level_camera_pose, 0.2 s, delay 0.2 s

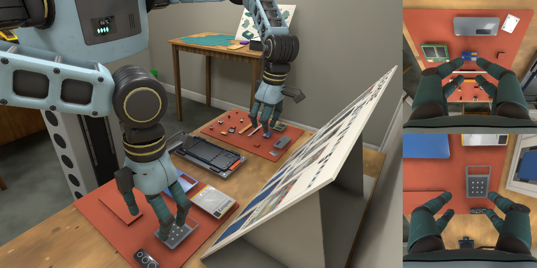R -84 342 303, 0 100 1, 75 0 -66, 61, tips 19 -39 131, 19 39 131, -19 39 131, -19 -39 131. L 181 360 659, -7 100 6, -64 0 -77, 21, tips 19 18 131, 19 -18 131, -19 -18 131, -19 18 131. Base. Camera 405, -1 51 86, 100 2 0
R479585326500600501575500434061t500500500i500500500m500500500r500500500 L545590415493600506436500423021t500500500i500500500m500500500r500500500 B500500500

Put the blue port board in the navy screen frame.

R479585326500600501575500434062i500501500 L545595415493600506436500423021
